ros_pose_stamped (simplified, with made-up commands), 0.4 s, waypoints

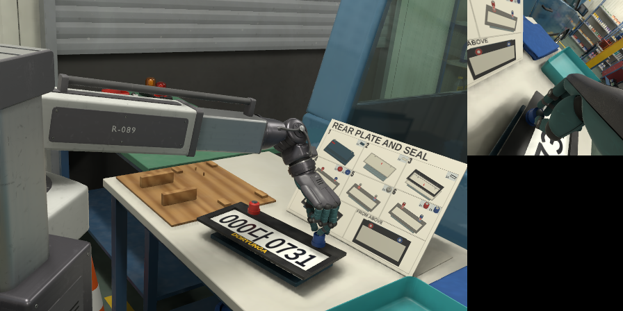R 449 -537 897, 0 1 -100, -51 -86 -1, 10, tips 15 34 122, 24 62 123, 6 56 121, -8 31 75, -18 32 67. Base. Camera -648 -539 1444, 92 19 -34, 22 -97 8
pose: {position: {x: 0.4494, y: -0.5368, z: 0.8972}, orientation: {x: -0.965, y: 0.263, z: 0.001, w: 0.003}}
gripper: {position: 0.0096}
thumb: {thumb_x: 0.0151, thumb_y: 0.0342, thumb_z: 0.1219}
index: {index_x: 0.0241, index_y: 0.0618, index_z: 0.1227}
middle: {middle_x: 0.0063, middle_y: 0.0557, middle_z: 0.1211}
ring: {ring_x: -0.0084, ring_y: 0.0309, ring_z: 0.0755}
little: {little_x: -0.0178, little_y: 0.0317, little_z: 0.0673}
base: {forward: 0.0000, left: 0.0000, turn_left: 0.000}

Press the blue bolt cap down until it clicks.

pose: {position: {x: 0.4486, y: -0.5373, z: 0.9021}, orientation: {x: -0.965, y: 0.263, z: 0.001, w: 0.002}}
gripper: {position: 0.0338}
thumb: {thumb_x: 0.0151, thumb_y: 0.0232, thumb_z: 0.1219}
index: {index_x: 0.0241, index_y: 0.0718, index_z: 0.1227}
middle: {middle_x: 0.0060, middle_y: 0.0723, middle_z: 0.1226}
ring: {ring_x: -0.0084, ring_y: 0.0314, ring_z: 0.0769}
little: {little_x: -0.0178, little_y: 0.0327, little_z: 0.0703}
